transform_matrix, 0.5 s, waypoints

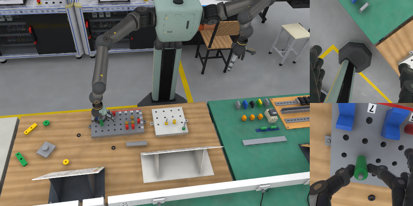R 585 -548 80, 0 0 -100, -27 96 0, 15, tips 0 -18 143, 23 79 145, 0 15 145, -23 78 145. L 405 328 354, 0 0 -100, 72 -69 0, 126, tips 0 76 145, 23 -74 147, 0 -74 147, -23 -74 147. Base. Camera 1535 -375 1379, -63 11 -77, 13 99 4
right matrix: -0.963 -0.269 -0.001 0.585 -0.269 0.963 0.001 -0.548 0.001 0.001 -1.000 0.080; gripper: 0.015; thumb: 0.000 -0.018 0.143; index: 0.023 0.079 0.145; middle: 0.000 0.015 0.145; ring: -0.023 0.078 0.145
left matrix: 0.690 0.724 -0.001 0.405 0.724 -0.690 0.002 0.328 0.001 -0.002 -1.000 0.354; gripper: 0.126; thumb: 0.000 0.076 0.145; index: 0.023 -0.074 0.147; middle: 0.000 -0.074 0.147; ring: -0.023 -0.074 0.147
base: 0.000 0.000 0.000

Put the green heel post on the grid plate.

right matrix: -0.963 -0.270 0.000 0.584 -0.270 0.963 0.000 -0.547 0.000 0.000 -1.000 0.070; gripper: 0.001; thumb: 0.000 0.002 0.135; middle: 0.000 -0.014 0.130; ring: -0.023 0.079 0.145
left matrix: 0.696 0.718 0.002 0.405 0.718 -0.696 -0.005 0.328 -0.002 0.005 -1.000 0.354
